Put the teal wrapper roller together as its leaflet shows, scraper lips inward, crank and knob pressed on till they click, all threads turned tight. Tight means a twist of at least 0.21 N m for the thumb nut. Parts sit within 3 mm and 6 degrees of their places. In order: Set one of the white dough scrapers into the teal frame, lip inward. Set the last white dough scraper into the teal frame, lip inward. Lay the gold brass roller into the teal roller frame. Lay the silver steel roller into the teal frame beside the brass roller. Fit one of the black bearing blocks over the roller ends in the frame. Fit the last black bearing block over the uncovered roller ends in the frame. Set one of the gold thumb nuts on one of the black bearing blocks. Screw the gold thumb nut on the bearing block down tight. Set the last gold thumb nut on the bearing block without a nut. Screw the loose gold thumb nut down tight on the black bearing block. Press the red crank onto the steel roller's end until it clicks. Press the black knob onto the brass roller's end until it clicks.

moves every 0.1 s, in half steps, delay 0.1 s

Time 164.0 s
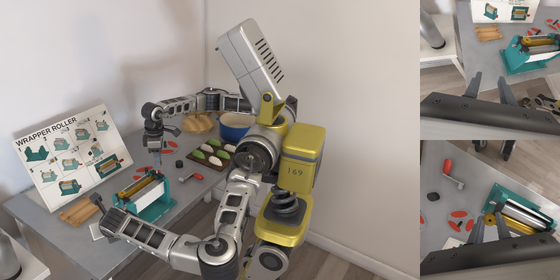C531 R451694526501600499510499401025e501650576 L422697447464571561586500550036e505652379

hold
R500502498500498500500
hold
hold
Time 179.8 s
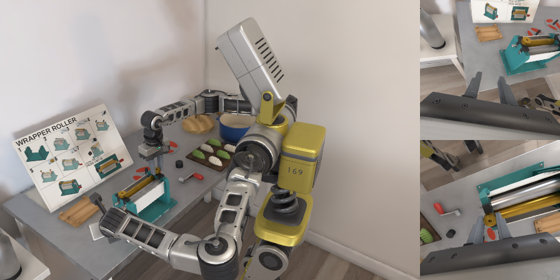C531 R450700525500600501420501441026e501651575 L422696447464571561587500550036e505652379

R500500500500606502500
R500500502500606500500
R500500502500606500500
R500500502502608502500
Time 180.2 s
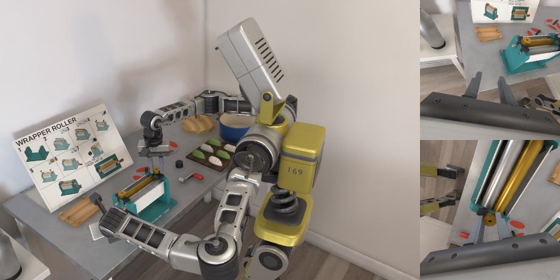C531 R450700525500600501401500517026e501652575 L422696447464571561587500550036e505652379

R500500500502608502500
R500500500500606500500
R500500500500606500500
R500500500500606500500
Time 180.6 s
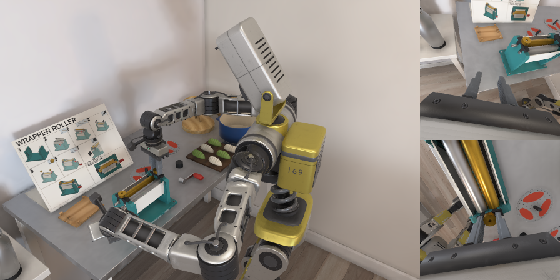C531 R450700525501600501444499583026e501652575 L422696447464571561587500550036e505652379

R500500500500606502500
R500500500502606502500
R500500500502606500500
R500500500500606500500
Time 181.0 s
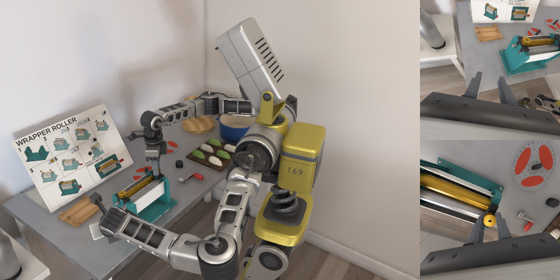C531 R450700525501600501521499598026e501653575 L422696447464571561587500550036e505652379

R500500500500606500500e500512498
R500500500500606500500
R500500500502606500500
R500500500502606500500
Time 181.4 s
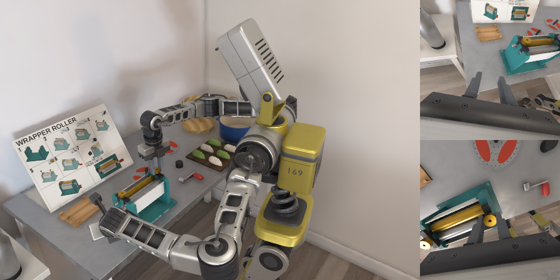C531 R450700525501600501585499553026e501655574 L422696447464571561587500550036e505653379

R500500500500606502500
R500500500500606502500
R500500500500606500500
R500500500500582500509
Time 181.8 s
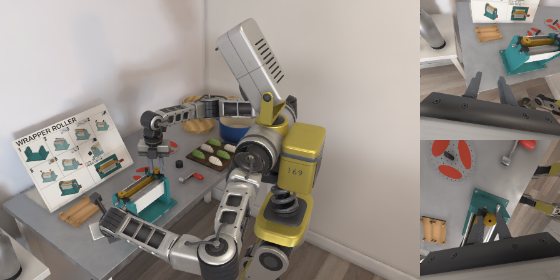C531 R450700525500600501597500475026e501657574 L422696447464571561587500550036e505652379

R500500500500540500500
hold
hold
R500500500500476500500
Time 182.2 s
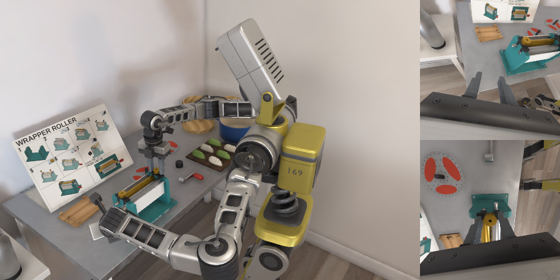C531 R450700525500600501591500459035e501657574 L422696447464571561587500550036e505652379

R500500500500434500500
R500500500500404500500e500498500
R500500500500394500500
R500500500500394500500
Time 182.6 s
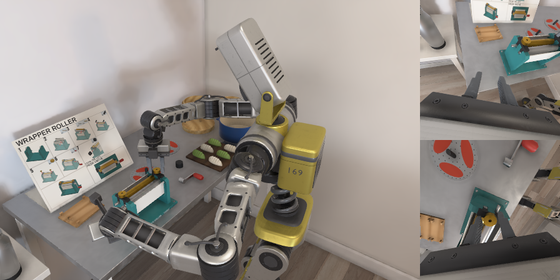C531 R450700525500600501598500520035e501656574 L422696447464571561587500550036e505652379

R500500502500394500500
R500500500500394498500
R500500500500394498500
R500500500500394500500
